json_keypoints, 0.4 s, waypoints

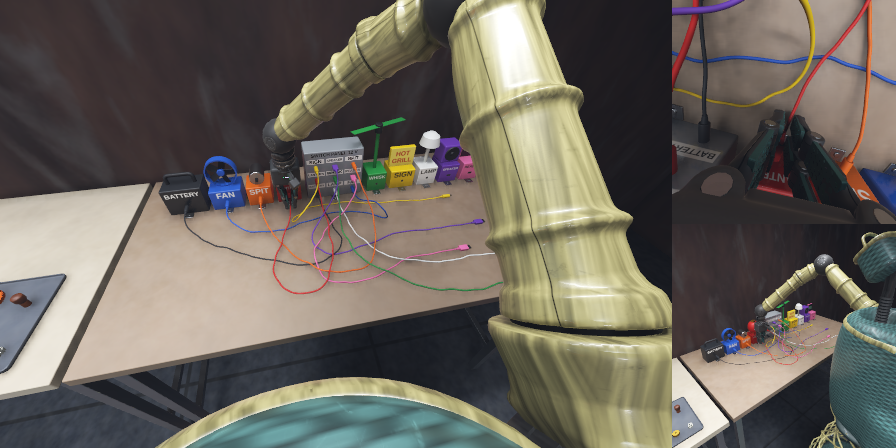R 819 -21 40, 10 0 -99, 3 100 0, 11. Base. Head -13 44. Camera 130 -18 589, 70 -16 -70, -22 -98 0
{"arm": {"points": [806.4, -20.5, 159.0, 818.5, -36.5, 39.7, 819.3, -5.0, 39.7]}, "base": [0.0, 0.0, 0.000], "head": [-0.221, 0.775]}

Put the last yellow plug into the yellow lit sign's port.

{"arm": {"points": [804.5, -20.2, 159.7, 816.3, -53.5, 40.4, 817.9, 12.4, 40.4]}}
